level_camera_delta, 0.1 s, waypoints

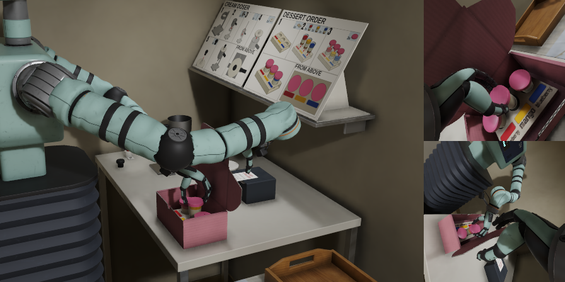R 66 510 1297, -10 95 29, -80 -25 55, 62, tips 13 1 104, 18 76 105, 3 77 105. L -44 674 1418, 0 100 0, -97 0 -24, 43, tips 13 -12 105, 18 -67 105, 3 -68 105. Base. Camera 765, 0 33 94, 100 -1 0

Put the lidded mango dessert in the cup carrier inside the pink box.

R500500500500501500501i500500500m500501500 L498511500500501501486t502477495i499516497m501509498 B500500500
